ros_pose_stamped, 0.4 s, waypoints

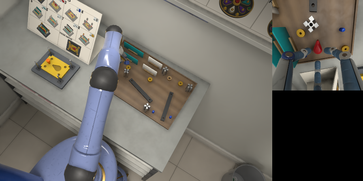R 602 221 908, 0 1 -100, -72 70 0, 42, tips 0 -29 147, 25 14 147, -25 15 147. Base. Camera 46 -154 2079, 38 15 -91, 52 -85 7
pose: {position: {x: 0.6024, y: 0.2207, z: 0.9083}, orientation: {x: -0.389, y: 0.921, z: 0.002, w: 0.002}}
gripper: {position: 0.0419}
thumb: {thumb_x: 0.0000, thumb_y: -0.0288, thumb_z: 0.1466}
index: {index_x: 0.0253, index_y: 0.0143, index_z: 0.1470}
middle: {middle_x: -0.0251, middle_y: 0.0146, middle_z: 0.1469}
base: {forward: 0.0000, left: 0.0000, turn_left: 0.000}

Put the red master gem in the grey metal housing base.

pose: {position: {x: 0.6027, y: 0.2225, z: 0.8757}, orientation: {x: -0.389, y: 0.921, z: 0.002, w: 0.002}}
gripper: {position: 0.0416}
thumb: {thumb_x: 0.0000, thumb_y: -0.0285, thumb_z: 0.1466}
index: {index_x: 0.0254, index_y: 0.0144, index_z: 0.1470}
middle: {middle_x: -0.0251, middle_y: 0.0147, middle_z: 0.1469}
base: {forward: 0.0001, left: 0.0000, turn_left: 0.000}
